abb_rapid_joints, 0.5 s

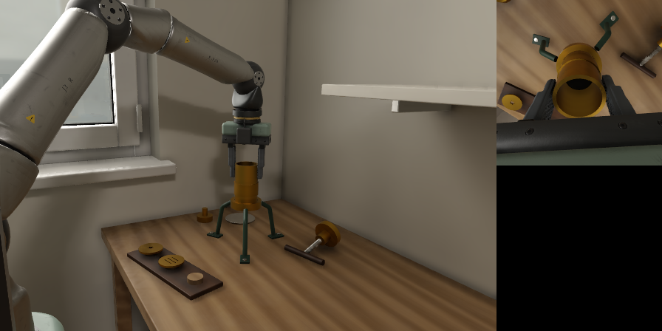R joints 47 40 -29 74 19 71 144, 306 -546 184, 0 0 -100, -64 -77 0, 56. Torso joints 531. Base. Camera -499 -80 411, 84 -49 -22, -50 -86 2
MoveAbsJ [46.8,39.6,-28.7,74.3,18.9,70.6,143.8], vmax, fine, tool0;
g_MoveTo 56.1;
Set_torso [531.0];
Set_base [0.0,0.0,0.0];

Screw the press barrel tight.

MoveAbsJ [53.2,37.8,-17.7,74.5,11.4,69.3,104.1], vmax, fine, tool0;
g_MoveTo 66.2;
Set_base [-0.2,0.0,0.0];
